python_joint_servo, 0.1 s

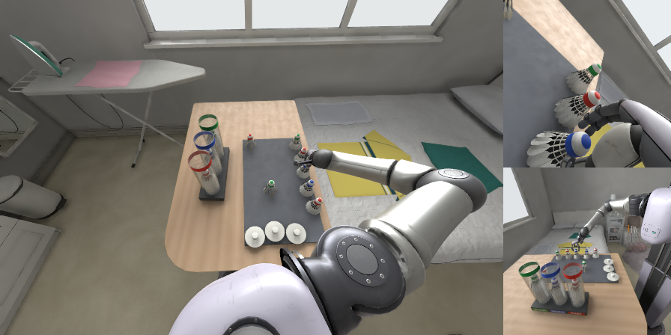R joints 77 87 68 105 33 42 -95, 429 -421 85, 0 1 -100, 84 -54 0, 39, tips 13 12 105, 20 63 106, 5 64 105, -9 34 56. Torso joints 836. Base. Head -21 57. Camera 115 -28 735, 50 -19 -84, -36 -93 0
arm.servo_j([1.339, 1.524, 1.187, 1.826, 0.582, 0.733, -1.665])
arm.gripper.move(0.039)
arm.move_thumb(0.013, 0.012, 0.105)
arm.move_index(0.020, 0.063, 0.106)
arm.move_middle(0.005, 0.064, 0.105)
arm.move_ring(-0.009, 0.034, 0.056)
torso.move(0.836)
base.move(0.000, 0.000, 0.000)
head.move(-0.363, 1.003)

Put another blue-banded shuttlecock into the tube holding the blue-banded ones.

arm.servo_j([1.334, 1.516, 1.180, 1.819, 0.567, 0.725, -1.647])
arm.gripper.move(0.031)
arm.move_thumb(0.013, 0.016, 0.105)
arm.move_index(0.020, 0.057, 0.106)
arm.move_middle(0.005, 0.059, 0.105)
